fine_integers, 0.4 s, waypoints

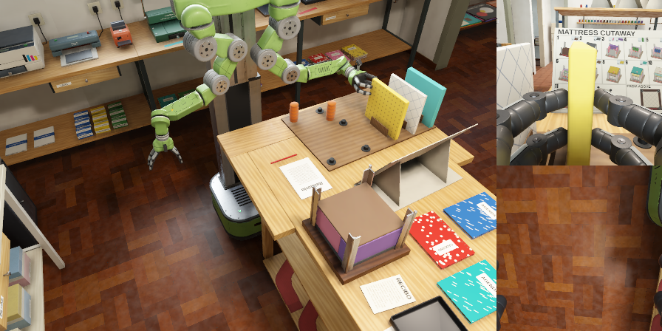R 128 -473 806, 2 -14 -99, 0 99 -14, 126, tips 18 -74 147, 18 74 147, -18 74 147, -18 -74 147. L 345 533 1039, 100 4 0, 4 -100 0, 16, tips 19 17 146, 18 -15 145, -18 -15 145, -18 16 146. Base. Camera 1530 -565 2070, -67 25 -70, 40 92 -6
12782,-47291,80623,-27,31099,-2119,12610,1842,-7389,14665,1842,7371,14671,-1842,7370,14671,-1842,-7372,14670,34483,53337,103859,-22031,-378,-22015,1592,1889,1670,14562,1842,-1523,14545,-1842,-1550,14502,-1842,1619,14551,0,0,0

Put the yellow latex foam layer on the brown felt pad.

12763,-47327,80603,-27,31106,-2115,12610,1842,-7381,14669,1842,7362,14675,-1843,7362,14675,-1843,-7362,14675,35387,52903,111849,-21941,847,-21818,92,1891,1015,14354,1842,-547,14202,-1842,-658,14166,-1842,616,14192,4,-10,-1
